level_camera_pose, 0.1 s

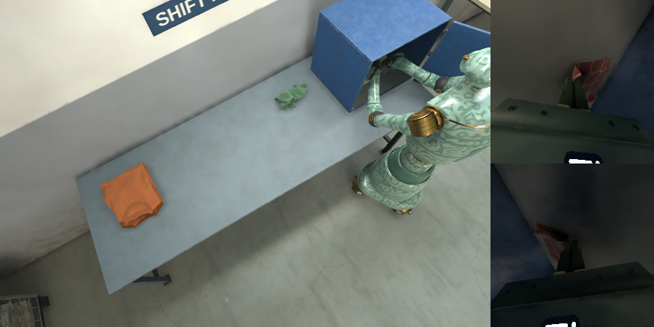R 686 1495 1299, -44 73 52, 35 67 -65, 2. L 576 1500 1238, -21 75 63, -38 -66 65, 3. Base. Camera 1547, -10 92 39, 99 11 0
R671874575456573552535567435002 L644875559479575563462434565003 B500500500

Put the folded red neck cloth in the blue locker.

R671874575456573552535567435000 L644875560478575563462434565005
